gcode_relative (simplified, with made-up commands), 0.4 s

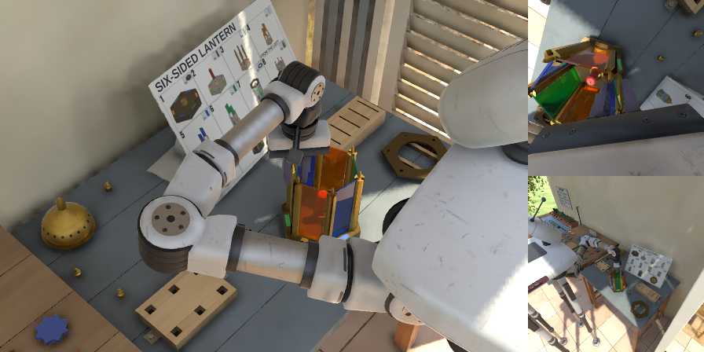R 575 -177 165, 0 0 -100, 72 69 0, 21. Base. Camera 74 600 1123, 41 -56 -72, -80 -60 1

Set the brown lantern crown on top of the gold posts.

G91 G1 X-28.2 Y-19.2 Z48.7 A0.0 B0.0 C-4.5 S31.4
